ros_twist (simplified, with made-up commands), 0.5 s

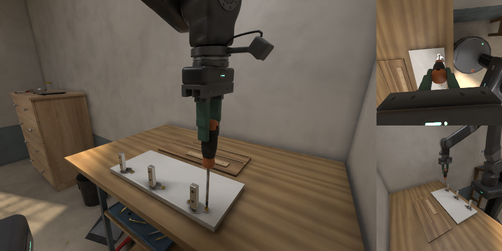R 485 -99 1011, 0 0 -100, -97 -24 0, 31. Base. Camera 248 -323 1120, 61 74 -28, 77 -64 -1

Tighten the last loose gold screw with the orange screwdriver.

twist: {linear: {x: 0.003, y: 0.003, z: 0.000}, angular: {x: 0.00, y: 0.00, z: 2.24}}
gripper: {position: 0.023}
cmd_vel: {linear: {x: 0.000, y: 0.000}, angular: {z: 0.000}}
